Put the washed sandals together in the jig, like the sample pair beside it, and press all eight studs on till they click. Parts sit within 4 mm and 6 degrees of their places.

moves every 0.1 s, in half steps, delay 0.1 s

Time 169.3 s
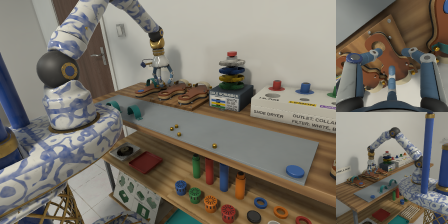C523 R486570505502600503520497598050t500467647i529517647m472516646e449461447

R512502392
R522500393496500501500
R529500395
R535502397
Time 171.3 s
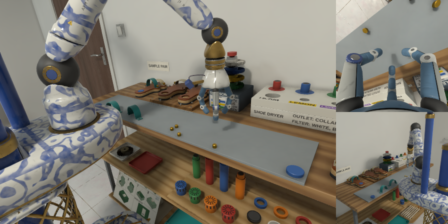C523 R536571398500600501520499598050t500467647i529517647m472516646e472458400

R555502409
R556500411
R558500410497502499500
R558500410
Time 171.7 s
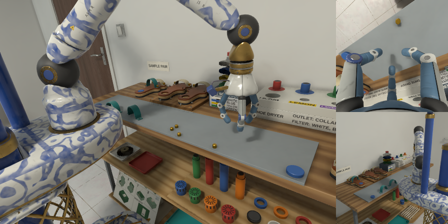C523 R549571378499600501521499598050t500467647i529517647m472516646e481467391

R556502411
R555504409
R555510413
R551518421
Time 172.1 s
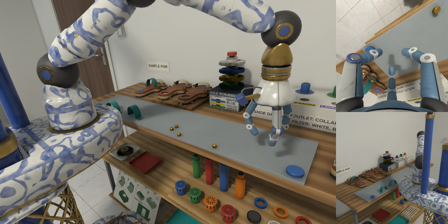C523 R562572358499600501521500598050t500467647i529517647m471516646e489481380

R541532435
R531546449
R519544470
R511534488
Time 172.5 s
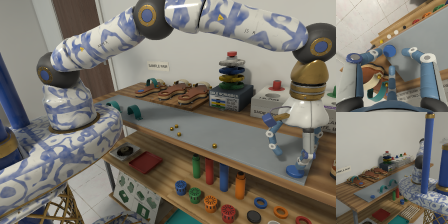C523 R568580346499600501521500598050t500467647i529517647m471516646e495498373

R504518499
hold
R501498502500500500500
hold
